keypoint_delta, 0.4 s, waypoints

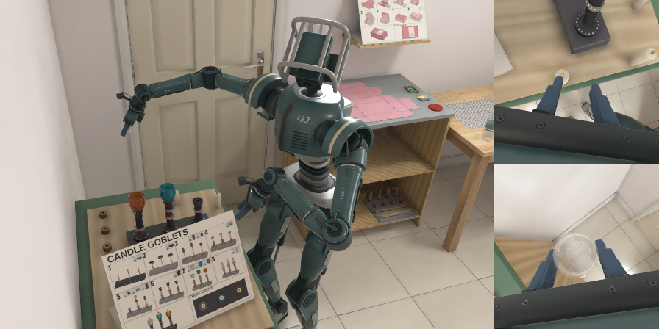R -498 1097 1868, -45 89 6, 12 -1 99, 56. L 8 1140 1377, -55 83 9, 14 -1 99, 42. Base. Camera 2115, 2 56 83, 100 -3 0

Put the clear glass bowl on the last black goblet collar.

R500500499501500506500500496 L500500500500500499500500499 B494489451
